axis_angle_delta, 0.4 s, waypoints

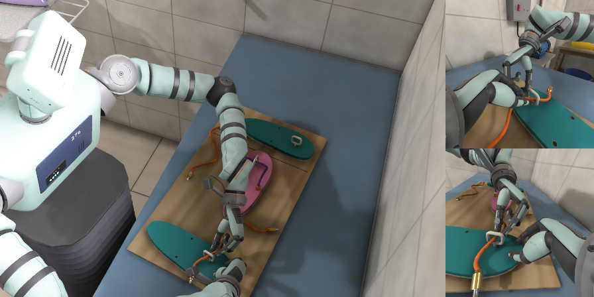R 564 6 838, -50 21 -84, 39 92 0, 11, tips 13 23 104, 13 56 105, 5 37 62. L 531 32 853, -27 -68 -69, -92 39 -3, 0, tips 12 -32 106, 13 -48 106, 6 -37 56. Base. Camera 768 -415 1874, -29 56 -78, 87 49 3

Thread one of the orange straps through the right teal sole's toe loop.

right position: -0.1 0.0 -0.5; rotation: -0.50 0.11 0.86 0.2; gripper: 1.1; thumb: -0.5 -0.1 0.0; index: 0.0 0.0 0.0; middle: 0.0 0.0 0.0
left position: 0.1 0.0 -0.1; rotation: 0.03 1.00 0.08 0.1; gripper: 1.2; thumb: 0.0 1.0 -0.2; index: -0.1 -0.9 -0.2; middle: 0.0 0.1 0.3
